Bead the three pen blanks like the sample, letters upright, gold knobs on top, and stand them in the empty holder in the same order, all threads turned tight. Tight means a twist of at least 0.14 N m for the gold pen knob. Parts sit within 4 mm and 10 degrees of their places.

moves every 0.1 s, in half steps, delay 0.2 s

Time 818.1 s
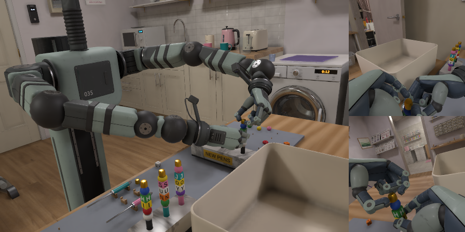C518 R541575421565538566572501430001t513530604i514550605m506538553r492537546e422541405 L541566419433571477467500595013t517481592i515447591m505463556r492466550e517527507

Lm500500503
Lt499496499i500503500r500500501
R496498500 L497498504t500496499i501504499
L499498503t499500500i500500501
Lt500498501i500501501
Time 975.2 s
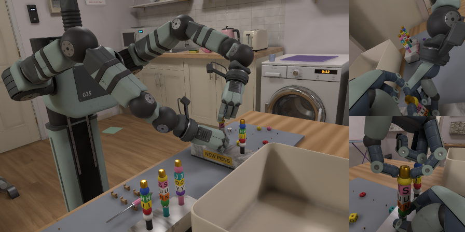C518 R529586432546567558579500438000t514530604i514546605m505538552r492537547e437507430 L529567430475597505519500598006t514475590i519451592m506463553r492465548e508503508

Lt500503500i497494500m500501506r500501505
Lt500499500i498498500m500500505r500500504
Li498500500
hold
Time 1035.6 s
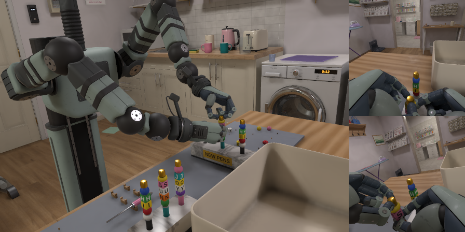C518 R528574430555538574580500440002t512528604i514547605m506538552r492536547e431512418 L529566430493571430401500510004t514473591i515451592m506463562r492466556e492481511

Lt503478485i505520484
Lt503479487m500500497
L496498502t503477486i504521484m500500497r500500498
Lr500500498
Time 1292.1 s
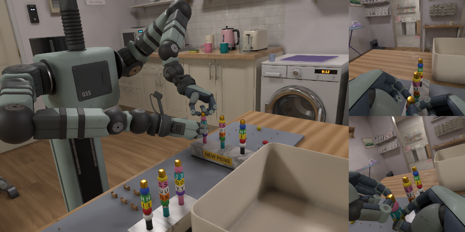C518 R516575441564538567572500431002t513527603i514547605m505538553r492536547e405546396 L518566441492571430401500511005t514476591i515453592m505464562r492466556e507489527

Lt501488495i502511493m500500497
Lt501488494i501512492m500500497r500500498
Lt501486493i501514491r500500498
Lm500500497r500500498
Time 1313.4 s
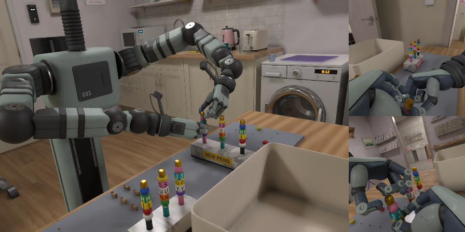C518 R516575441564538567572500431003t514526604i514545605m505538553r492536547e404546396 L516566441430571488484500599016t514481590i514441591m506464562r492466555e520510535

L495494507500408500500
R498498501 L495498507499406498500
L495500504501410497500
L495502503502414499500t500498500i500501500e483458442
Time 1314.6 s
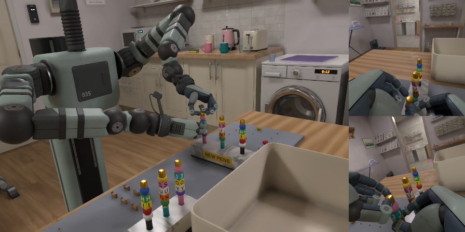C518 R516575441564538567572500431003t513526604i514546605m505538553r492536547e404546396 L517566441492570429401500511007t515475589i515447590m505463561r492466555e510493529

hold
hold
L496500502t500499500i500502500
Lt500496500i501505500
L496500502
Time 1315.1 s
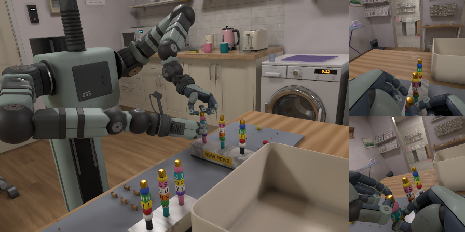C518 R516575441564538567572500431003t513526604i514546605m505538553r492536547e404546396 L517566441492571429401500511012t515478590i514444592m505463562r492466556e510493529

Lt500496500i501505500
Li500505500
L498498501500502500500t500498500i500505500
L498498501500516500500t500503500i501505500
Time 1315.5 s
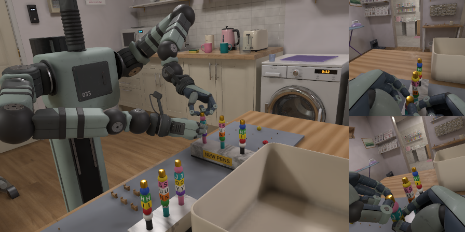C518 R516575441564538567572500431003t513526604i514546605m505538553r492536547e404546396 L517566441492571430401500511006t515474590i515449592m505463562r492466556e510493529

L498500501500530500500t500498499i501504498r500500499
L500500500500544500500t501488494i502512492m500500498r500500498
R499498503 L498498496500554500500t503479488i504518485m500500497r500500497
L497496495498556501500t503479487i504519484
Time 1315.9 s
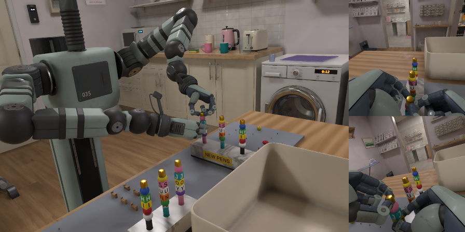C518 R516575441564538567572500431003t513526604i514546605m505538553r492536547e404546396 L517566441482571432403500525004t515474590i516452592m505463562r492466555e513496535

L496494495498558501500t503477486i503521484m500500497r500500498
R499498503 L494496496497558499500t503477485i504521484r500500498e513534518
L493496495497558499500m500500497r500500498
L493496495500558500500t502477483r500500498
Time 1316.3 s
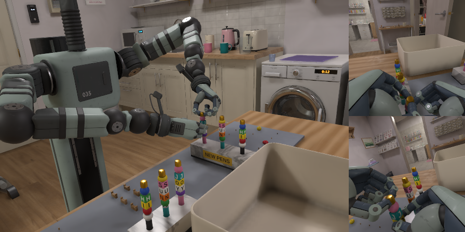C518 R516575441564538567572500431003t513526604i514546605m505538553r492536547e404546396 L517566440456571444421500561003t515473591i515453591m506463558r492466553e518505547

Rt505539477 L491496495500558500500
L489496496500558500500t501476482i505520485m500500498r500500498
R502498504 L488496497500556500500
L488494497501550502500
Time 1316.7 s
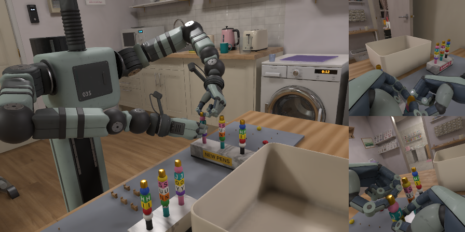C518 R516575441564538567572500430003t514526604i514545605m505538553r492536547e404545396 L517566441438571465452501588003t518473592i516453591m506463556r492466550e519509546

L488496497501542502500m500500498r500499498
L487496495502526499500
L489496496502510499500t499481487i503516490
R501498502 Lt499493496i501506497m500500501r500501501
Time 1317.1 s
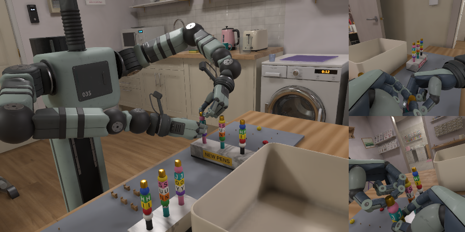C518 R516575441564538567572500431003t513525604i514545605m505538553r492536547e404545396 L516566441430571487483501598002t518473592i516453591m506463554r492466548e520511537

Lt500501500i500500501
Li500499500
Lt501501500
Li500499499
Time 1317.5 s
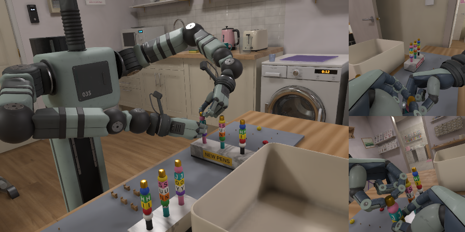C518 R516575441564538567572500431003t513525604i514545605m505538553r492536547e404545396 L516566441430571488485501599004t517474592i515453591m506463554r492466549e520511535

R498500501 Lt501502499i500497499
Lt499505499i499493500m500500503r500500502
Lt497507499i498490501m500500505r500500504
Li499491501m500500505r500500505
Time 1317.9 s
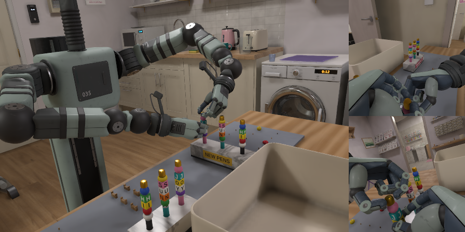C518 R517575441564538567572500431003t513526604i514545605m505538553r492536547e404545396 L515566441430571489485500599007t518476591i515450590m506463554r492466549e520511535

R498498501 Lt497502500m500500505r500500504
Lr500500503
hold
L499498503m500500501
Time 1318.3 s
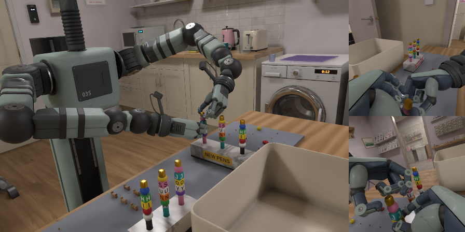C518 R516575441564538567572500431003t513526604i514545605m505538553r492536547e404545396 L515566441430571489485500599017t515481591i514441591m506463560r492467554e520511535

R496498500 L501498502500496500500
L502496504500474500500
L500494504500448500500
L497492508500424500500e497490568
L495494509502408499500e493488559
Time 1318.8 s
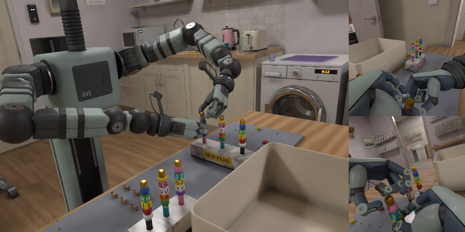C518 R516575441564538567572500431003t513526604i514545605m505538553r492536547e404545396 L516566440431571484477500597017t514481591i514440591m506463562r492467555e520510537

L495498507501406497500
L495500503501412497500
L496502502502416499500t500498500i500501500e487460444
L496504502502426499500t500498499
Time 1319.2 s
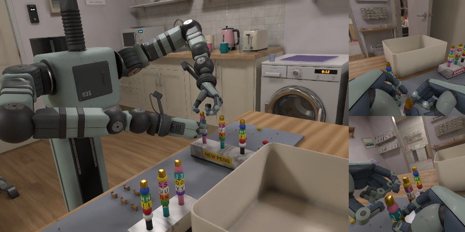C518 R516575441564538567572500431003t513526604i514545605m505538553r492536547e404546396 L516565441453571447425499566017t514481591i514440591m506463562r492467555e518507549

L496504500501436497500t501491497i501508497m500500499r500499499
L496500500498460496500t500498500i500502500m500500501r500499500
L496498497499484498500t501494498i501506498m500500499r500500499
L500500500500496500500t500504501i500498501m500500501r500500501
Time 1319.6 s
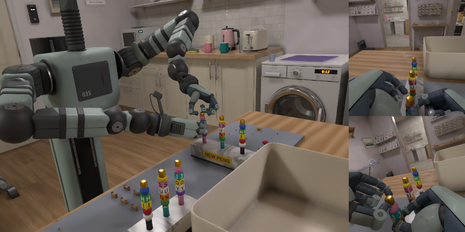C518 R516575441564538567572500431003t513526604i514545605m505538553r492536547e404545396 L517566441487571431402499518013t514478590i514442591m506463562r492466555e514497534

Lt500502501i500498501
Li499497502
Li500500501
Lt500497500i500505500
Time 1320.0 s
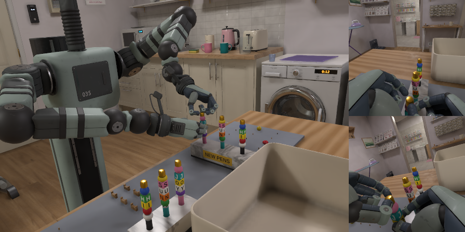C518 R516575441564538567572500431003t513526604i514545605m505538553r492536547e404545396 L517566441492570429401500511011t515477590i515444591m506463562r492466555e512495529

L499498503t500495500
Li500505500
Li501505500
Lt500503500i501505501
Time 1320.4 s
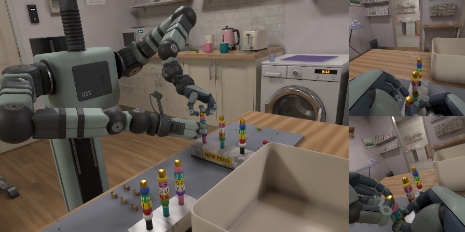C518 R516575441564538567572500431003t513526604i514545605m505538553r492536547e404545396 L517566441492570429401500511008t514475591i515447591m506463562r492466555e512495529

Li501505500
Lt500501499i500500499
Lt501491496i501507495m500500499r500500499
Lt502482491i503514489m500500497r500500497
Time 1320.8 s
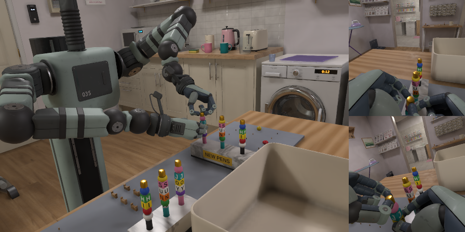C518 R516575441564538567572500431003t513526604i514545605m505538553r492536547e404545396 L517566441492570429401500511006t514476591i516452592m506463562r492466555e512495530

Lt503477486i504519485
L496500502t503478487m500500497
Lt503477486i505521484m500500497r500500498
Lr500500498
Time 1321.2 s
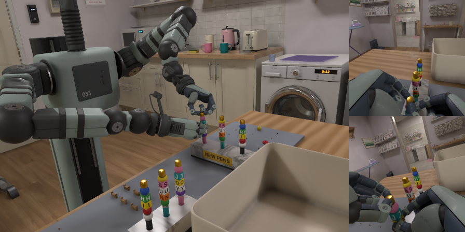C518 R516575441564538567572500431003t512526604i514545605m505538553r492536547e404545396 L517566441492570429401500511003t515473590i516452591m506463560r492466553e512495530

Lm500500497r500500498
L497500499500512500500r500500498
L499500498500526500500
L499500498501538502500m500500498r500500498
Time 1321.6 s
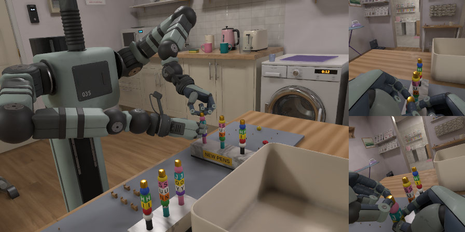C518 R516575441564538567572500431003t512526604i514545605m505538553r492536547e404545396 L517566441492570429401500511002t515473591i516453592m506463557r492466551e512495530

R499498503 L498500496501546502500
L496500495500552500500
Rt507539476i508467476 L496498495498554501500t501477484m500499498r500499499
R500498504 L493498495498554501500
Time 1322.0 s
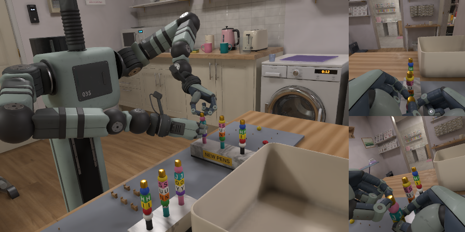C518 R516575441564538567572500431003t512526604i514546605m505538553r492536547e404545396 L517566441475571434406499535002t516473591i516453591m506463555r492466549e516501542

L493498495497554499500
L490498494499554498500
L490496494500552500500t500477483i505520486r500499499
L488496494500554500500
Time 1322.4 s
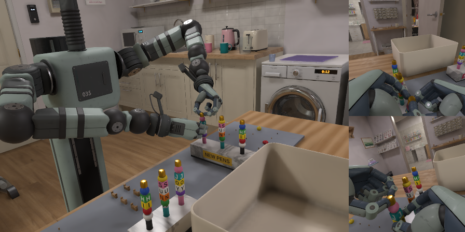C518 R516575441564538566572500430003t513526604i514545605m505538553r492536547e404545396 L517566441452571448426500567003t518473592i516453590m506462553r492465548e519508549

R502498504 L489496496500554500500
Rt506540476i507468478 L489496496500546500500
L488496497500538500500t498476481
L487498495501524502500
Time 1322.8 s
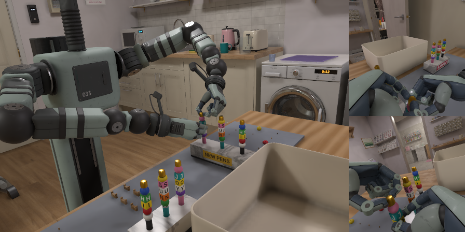C518 R516575441564538567572500430003t513525604i514545604m505538553r492536547e404545396 L517566441437571468456501590003t519473592i516453590m506462553r492464547e520510545

Lt500480487i504517489
Lt499492496i501507497
L488498499t500501500i500500501
R501496502 Li500499500
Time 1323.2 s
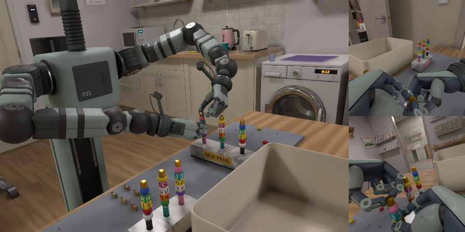C518 R516575441564538567572500431003t513525604i514545604m505538553r492536547e404545396 L516566441432570480472500596003t518473592i516453591m506462553r492464547e520510540

Lt500501500
Lt501501500i500499500
Lt501503500i500497500
Ri508466476 Lt499505500i499493500m500501502r500501502
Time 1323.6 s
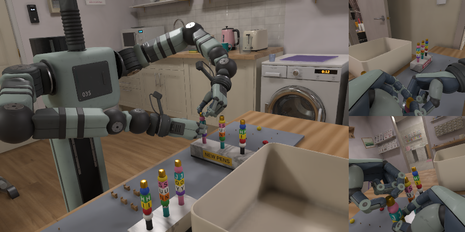C518 R516575441564538567572500431003t513526604i514545605m505538553r492536547e404545396 L515566441432570480473501596005t518474592i515452591m506462553r492464547e520510540

Lt497507500i498488500m500501506r500501504
Lt496506500m500502506r500501504
Lt497503499i499495500m500501506r500501505
Li500499500m500500504r500501504
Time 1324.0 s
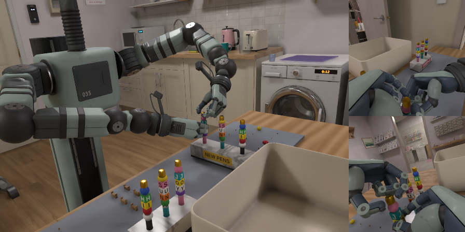C518 R517575441564538567572500431002t513527603i514546605m505538553r492536547e404545396 L515566441432570481473500596012t518479592i515446591m506463555r492465549e520510539

Lt499497499i500501500m499499503r500501504
L500498500
R496500500 L501498502t500490497i501508497m500500499r499500500
L501500502t499499500i500502500m500500501r500500501
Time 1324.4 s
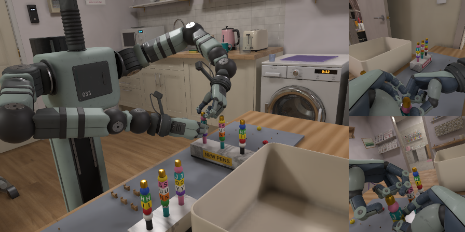C518 R517575441564538567572500431002t513527603i514546605m505538553r492536547e404545396 L515566441432570480472500596017t515481591i514440591m506464561r492466554e520510539

Lt500495498i501506498m501500500r500500499
Lt500504501i500498502m500500501r500500501
Lt500500499i500502500
Lt500503501i499497501
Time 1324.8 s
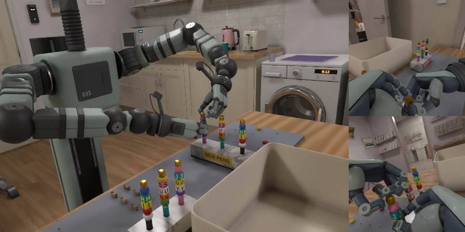C518 R516575441564538567572500431002t513527603i514546605m505538553r492536547e404545396 L516566441432570481472500596008t514475589i515446590m505463562r492466555e520510539

R499498503
R500498504t505533483i506471482 Li500498501
Rt502513496i502488495
Rt500499500i500501500
hold
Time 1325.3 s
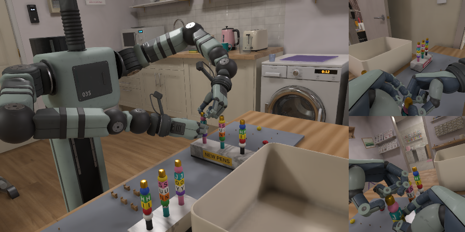C518 R517575442564538567572500431002t512527603i514546605m505538553r492536547e405545396 L516566441432570481472500596012t514478590i514443591m505463562r491466556e520510539

Rt500499500
Ri500500499
Rt501498499i500502499
Rt501495500i499508500m500500502r500499502
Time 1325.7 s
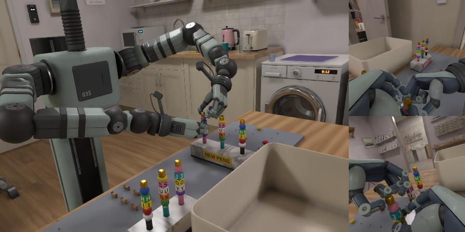C518 R517575442564538567572500431006t512524604i513549606m505538553r492536547e405545396 L516566441432570481472500596012t514478590i515443592m505463562r491466556e520510539

Rt501492500i499513500m500500503r500499504
Ri499510500m500499503r500499504
Rt500497501m500499506r500499505
Rt500500501i500501500m500500505r500499505
